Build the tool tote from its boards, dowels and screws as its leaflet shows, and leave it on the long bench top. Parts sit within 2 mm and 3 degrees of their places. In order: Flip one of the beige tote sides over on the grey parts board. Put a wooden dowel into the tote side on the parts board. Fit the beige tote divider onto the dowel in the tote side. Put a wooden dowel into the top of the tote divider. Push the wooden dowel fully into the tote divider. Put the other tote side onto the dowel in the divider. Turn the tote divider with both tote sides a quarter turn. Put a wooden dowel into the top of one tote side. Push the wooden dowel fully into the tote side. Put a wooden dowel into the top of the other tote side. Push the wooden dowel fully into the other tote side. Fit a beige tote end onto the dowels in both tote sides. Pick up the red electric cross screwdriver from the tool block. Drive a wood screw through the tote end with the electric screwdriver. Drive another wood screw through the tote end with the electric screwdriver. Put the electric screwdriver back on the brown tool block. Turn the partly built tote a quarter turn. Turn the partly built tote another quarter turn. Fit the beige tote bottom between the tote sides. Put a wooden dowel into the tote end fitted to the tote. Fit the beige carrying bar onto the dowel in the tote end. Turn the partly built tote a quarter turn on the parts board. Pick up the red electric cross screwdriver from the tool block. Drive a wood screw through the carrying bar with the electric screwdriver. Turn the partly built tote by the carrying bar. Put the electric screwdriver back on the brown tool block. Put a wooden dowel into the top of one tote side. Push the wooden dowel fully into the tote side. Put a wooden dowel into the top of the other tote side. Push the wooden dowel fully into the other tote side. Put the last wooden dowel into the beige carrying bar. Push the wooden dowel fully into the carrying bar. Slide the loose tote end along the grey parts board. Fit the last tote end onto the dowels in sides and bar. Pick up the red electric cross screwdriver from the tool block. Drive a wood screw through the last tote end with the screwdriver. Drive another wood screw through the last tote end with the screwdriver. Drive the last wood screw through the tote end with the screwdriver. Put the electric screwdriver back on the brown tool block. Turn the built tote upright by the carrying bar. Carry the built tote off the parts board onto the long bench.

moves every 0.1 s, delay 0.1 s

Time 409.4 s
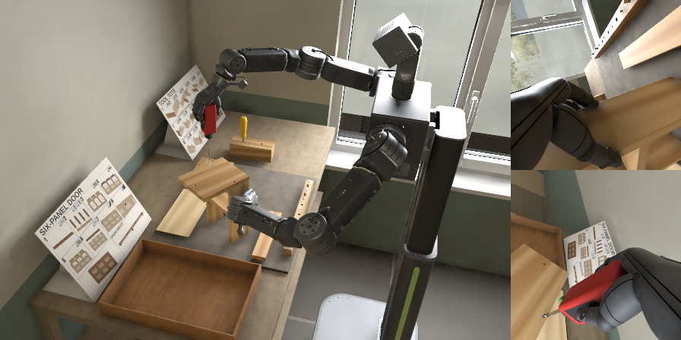C535 R464711618498600501416499445035t514516604i518564605m502564605r490564602l476565592e550681663 L490781593452557567417494445070t512500605i517422607m503415606r489416603l476414587e543734505

Ll500503501
Ll500504502
R502500500
R502501500
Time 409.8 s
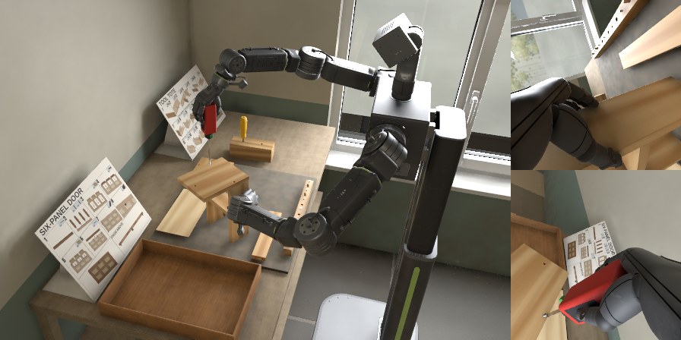C535 R464711618498600501416499445035t514516604i517564605m502563605r490564602l476565592e550681663 L490781594452557567417494445070t513501605i517422607m503415606r489416603l477415587e543734504

R502502501
R502503501t503547475r500492498
R502503501
R502503501
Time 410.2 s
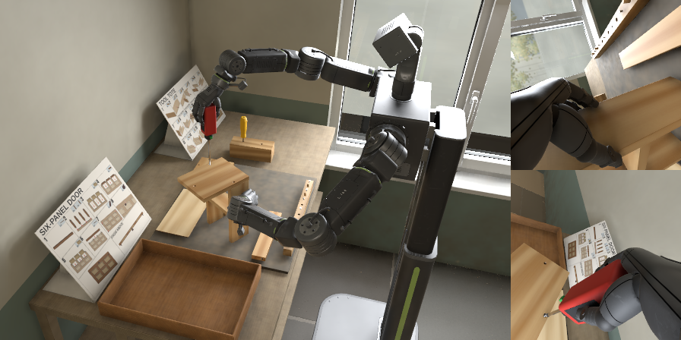C535 R464712618498600501416499445035t514516604i517564605m502563605r490564602l476565592e550682663 L490781593452557567417494445069t513500605i517422607m503415606r489417603l477416588e543734504

hold
hold
R502501501
hold
